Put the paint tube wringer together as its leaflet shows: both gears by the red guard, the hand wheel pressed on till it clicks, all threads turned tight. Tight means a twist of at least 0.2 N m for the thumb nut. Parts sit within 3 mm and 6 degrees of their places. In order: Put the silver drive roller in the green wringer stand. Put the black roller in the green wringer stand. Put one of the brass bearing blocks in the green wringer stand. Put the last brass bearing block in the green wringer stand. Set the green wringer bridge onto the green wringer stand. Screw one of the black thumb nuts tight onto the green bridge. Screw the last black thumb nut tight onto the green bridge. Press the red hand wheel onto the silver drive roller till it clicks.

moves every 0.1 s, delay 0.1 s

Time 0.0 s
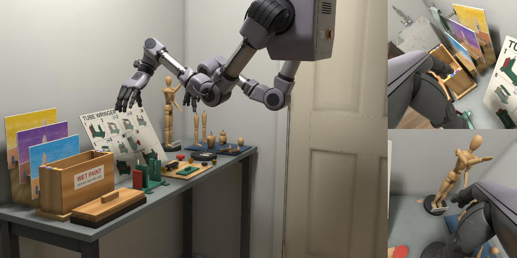C511 R498587814486599507468489594096t515488623i526605624m505606625r484606622l460602603e587571764 L439573727491599507560500580096t515512623i526395624m505394625r484394622l460398603e520555694

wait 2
Rr501490501l500498501
Rr504458494l505476507
Rr505437467l511447495
Rr503451447l512441467
Rr501479455l507464454
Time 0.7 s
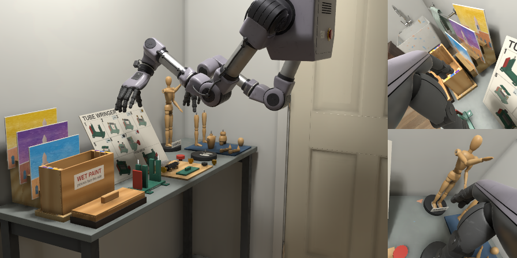C511 R498587814486599507468489594096t515488623i526605624m505606625r488561613l467573609e587571764 L439573727491599507560500580096t515512623i526395624m505394625r484394622l460398603e520555694

Rl501491467
Rr500500493l499501486
Rl500501494
R514505505504502500500t500504501i500497501m500496500
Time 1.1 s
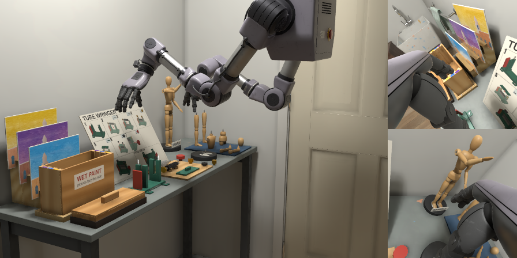C511 R498587814486599507468489594096t515488623i526605624m505606625r489540567l473538563e587571764 L439573727491599507560500580096t515512623i526395624m505394625r484394622l460398603e520555694

R534514512511506501500t500507501i499493501m500493500
R551519516516508501500t500509501i499490501m500490500
R557518516518507501500t500510500i499490500m500490500
R558514514519505502500t500510500i499491500m500489500
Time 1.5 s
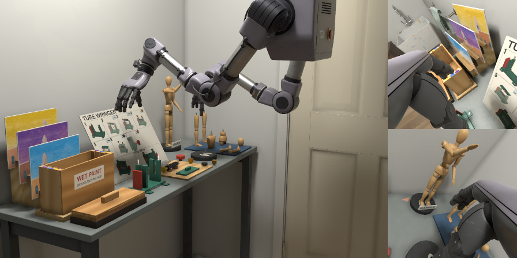C511 R510592819486597520475477594088t515495624i525598626m505599625r489540566l473538560e599574761 L439573726491599507560500580096t515512623i526395624m505394625r484394622l460398603e520555694

R557511512519503504500t500511500i499490500m500489500
R561509508520499506500t500511500i499490500m500489500
R563507503520493508500t500511500i499490500m500489500
R559513494515482513500t500511500i499490500m500490500
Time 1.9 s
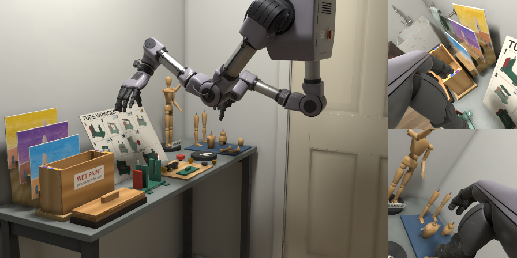C511 R534596824482587546480451585062t515508624i524585626m505585625r489540566l473538560e627574756 L439573726491599507560500580096t515512623i526395624m505394625r484394622l460398603e520555694

R552523483505471517500t500510500m500495500
R544534480490467518500t500503500i500495500m500495500
R539543483476467516500t500502500i500496500m500496500
R533542498467474511500t500502499i500496499m500498499
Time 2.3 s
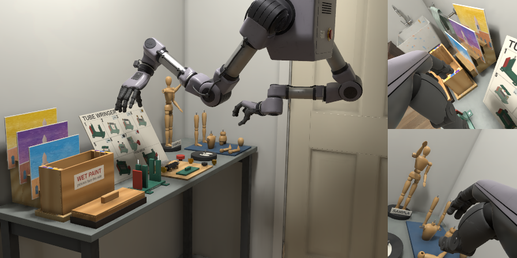C511 R555604819448576540466439571040t515520624i523575626m505576625r489540566l473538560e665556766 L440573726491599507560500580096t515512623i526395624m505394625r484394622l460398603e520555694

R533537515463481505500t501517497i499490498m500493498r500501498l500500498
R529527527466488501500t500501500i500500499m500499500r500501500l500499500
R522516528475493498500i500503501
R514508525483497496500r500500501l500500501
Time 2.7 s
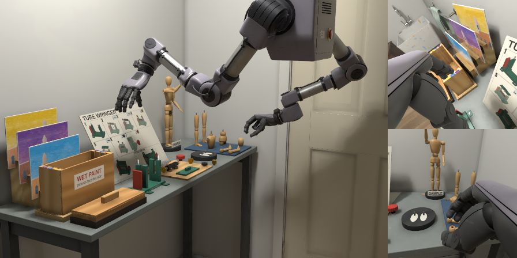C511 R568619820436575485448471580025t516529623i522567624m505570624r489540565l473538559e671539789 L439573727491599507560500580096t515512623i526395624m505394625r484394622l460398603e520555694

R510502524488498496500
R509500525489498497500
R509501523489498496500e496496510
R508502520492497493500e498504499
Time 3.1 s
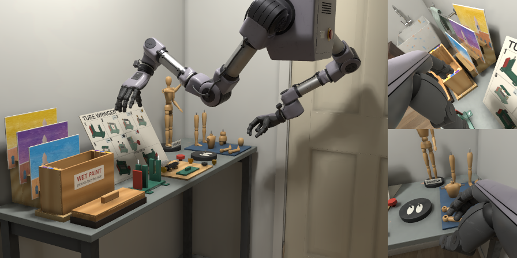C511 R573621830440573466443491582036t515521624i523572626m505572625r489541566l473538560e668533800 L439573727491599507560500580096t515512623i526395624m505394625r484394622l460398603e520555694

R506502517496497491500
R504501518498497490500
R504500519499497490500
R504500518499497490500
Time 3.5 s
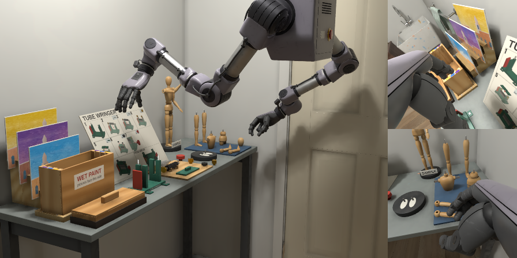C511 R576622837451576457439505579036t515521624i523572626m505572625r489541566l473538560e666534801 L439573726491599507560500580096t515512623i526395624m505394625r484394622l460398603e520555694

R504500517499497490500
R501499516503496489500
R496497513511495487500
R492495508516493485500
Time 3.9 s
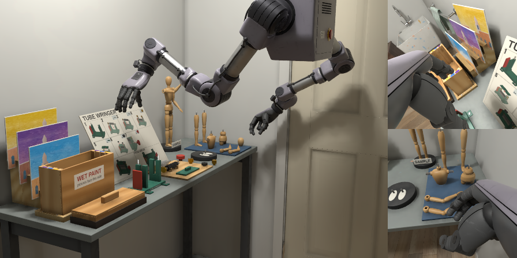C511 R578622844465582455437514576036t515521624i523572626m505572625r489541566l473538560e663535804 L439573727491599507560500580096t515512623i526395624m505394625r484394622l460398603e520555694

R490495507519493485500
R492495507515495489500
R496498503508497495500
hold
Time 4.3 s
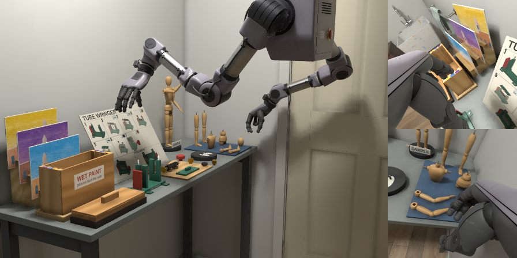C511 R575621848485595473433510573036t515521624i523572626m505572625r489541566l473538560e661541800 L439573726491599507560500580096t515512623i526395624m505394625r484394622l460398603e520555694

hold
R500500500
R500497500e500497499 L500497500e500497500
R500491500e500491499 L500491500e500490500
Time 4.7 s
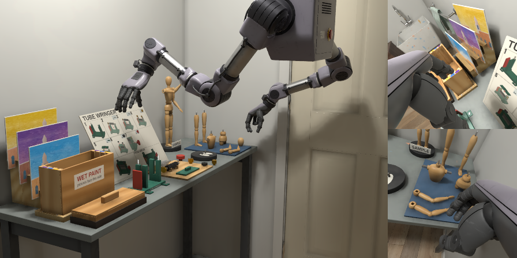C511 R575621849487596475432510573036t515521624i523572626m505572625r489541566l473538560e661542799 L439573726491599507560500580096t515512623i526395624m505394625r484394622l460398603e520555694

R500482500e500483500 L500482500e500482500
R500476500e501476501 L500476500e499478501
R500473500e502473503 L500473500e499476501
R500473500e502473503 L500473500e499477501
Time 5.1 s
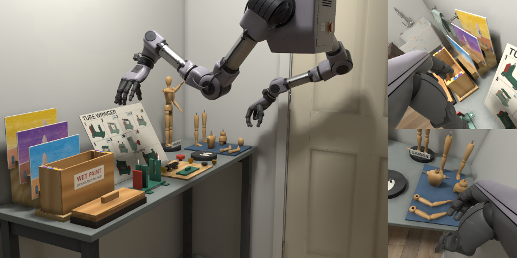C511 R575613849487596475432510573036t515521624i523572626m505572625r489541566l473538560e661535800 L439565726491599507560500580096t515512623i526395624m505394625r484394622l460398603e520549694

R500477500e500477501 L500477500e500478500
R500485500e497485495 L500485500e501480499
R500494500
hold
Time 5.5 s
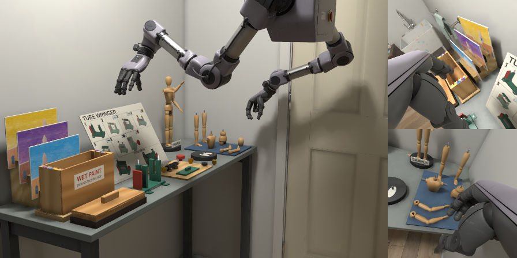C511 R575604849487596475432510573036t515521624i523572626m505572625r489541566l473538560e661526800 L439557727491599507560500580096t515512623i526395624m505394625r484394622l460398603e520540694

hold
hold
hold
B500500501
B500503507
